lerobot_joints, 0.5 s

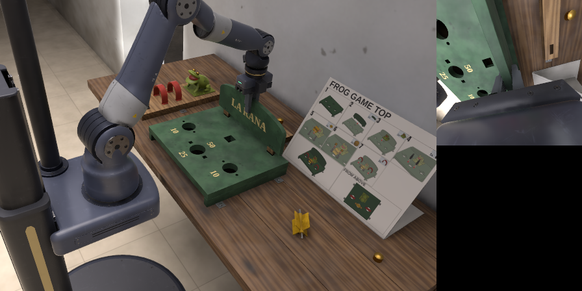R joints -5 38 76 0 66 -85, 555 40 152, 0 0 -100, 100 0 0, 14. Torso joints 499. Base. Camera -185 -812 832, 47 65 -60, 83 -55 7
{"j1.pos": -4.7, "j2.pos": 38.1, "j3.pos": 75.8, "j4.pos": -0.2, "j5.pos": 65.9, "j6.pos": -85.4, "grip.pos": 13, "t1.pos": 498.9, "forward.pos": 0.0, "left.pos": 0.0, "turn_left.pos": 0.0}

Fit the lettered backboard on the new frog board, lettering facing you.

{"j1.pos": -4.7, "j2.pos": 39.6, "j3.pos": 77.0, "j4.pos": -0.2, "j5.pos": 63.3, "j6.pos": -85.4, "grip.pos": 0, "t1.pos": 499.0, "forward.pos": 0.1, "left.pos": -0.2, "turn_left.pos": 0.0}
